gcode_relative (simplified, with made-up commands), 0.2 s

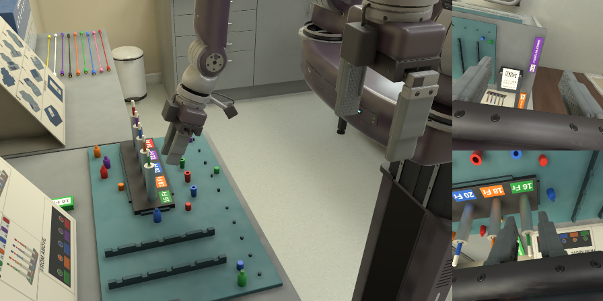R 427 -145 135, 39 5 -92, -7 100 2, 30. L 269 276 406, 0 1 -100, 0 100 1, 94. Base. Camera 556 636 644, -26 -80 -54, -95 30 1

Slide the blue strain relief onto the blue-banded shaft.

T1 G91 G1 X-11.3 Y-0.4 Z-15.3 A-1.2 B11.0 C-0.8 S30.1
